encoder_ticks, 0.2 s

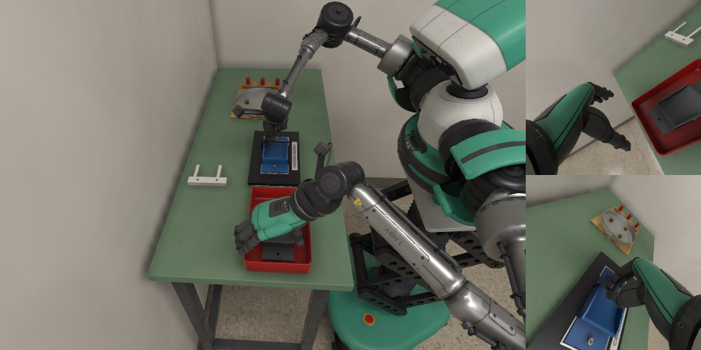R joints 122 26 -117 100 91 -104 153, 487 -157 74, -1 -1 -100, 7 -100 1, 0, tips 15 39 124, 24 55 125, 6 53 125, -10 43 56, -22 42 51. L joints 95 83 -69 129 73 -77 46, 464 279 169, 0 0 -100, -100 1 0, 96, tips 15 10 124, 21 -102 125, 4 -104 125, -12 -104 121, -28 -102 104. Torso joints 212. Base. Camera 448 622 695, 6 -70 -71, -100 -7 -2
3434,2347,713,3190,3085,862,3783,0,15,39,124,24,55,125,6,53,125,-10,43,56,-22,42,51,3134,2991,1258,3515,2883,1169,2575,96,15,10,124,21,-102,125,4,-104,125,-12,-104,121,-28,-102,104,212,0,0,2048

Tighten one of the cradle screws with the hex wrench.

3428,2347,709,3189,3079,868,3784,0,15,54,119,23,48,122,5,45,121,-10,43,56,-22,42,51,3134,2991,1258,3515,2883,1168,2575,96,15,11,124,21,-103,126,4,-103,126,-12,-104,121,-28,-103,103,212,0,0,2048
